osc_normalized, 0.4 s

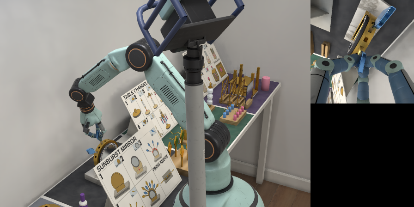R 530 -61 216, -3 -32 -95, 99 -11 0, 2, tips 0 -12 145, 5 5 145, -5 5 144. Base. Camera -514 1253 1153, 45 -78 -43, -87 -50 -1

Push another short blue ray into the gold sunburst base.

[0.000, 0.000, 0.000, 0.000, 0.000, 0.000, 0.95, 0.000, -0.182, 0.113, 0.195, 0.126, 0.182, -0.193, 0.126, 0.175, 0.000, 0.000, 0.000]
